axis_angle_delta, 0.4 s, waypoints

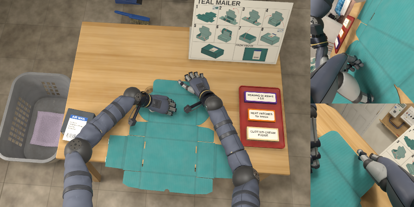R 754 -114 761, 27 11 -96, 88 37 30, 0, tips 65 95 80, 24 83 105, 5 84 111, -13 79 106, -32 69 91. L 645 20 758, 29 -9 -95, 20 98 -3, 76, tips 14 -1 125, 21 -92 126, 4 -92 125, -12 -93 122, -28 -94 107. Base. Camera 95 11 2124, 39 3 -92, 5 -100 -1

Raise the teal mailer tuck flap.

right position: -3.9 0.0 1.9; rotation: 0.59 0.21 -0.78 0.7; index: -0.1 -0.4 -0.1; middle: 0.0 0.0 0.0; ring: 0.0 0.0 -0.1; little: 0.1 0.0 0.0
left position: 0.1 0.3 -1.6; rotation: -0.52 0.85 -0.06 0.7; gripper: 4.5; thumb: 0.2 -2.1 -0.1; index: -0.1 0.9 0.0; middle: 0.0 0.6 0.0; ring: 0.0 0.0 0.0; little: 0.0 0.0 0.0
base: 0.0 0.0 0.0
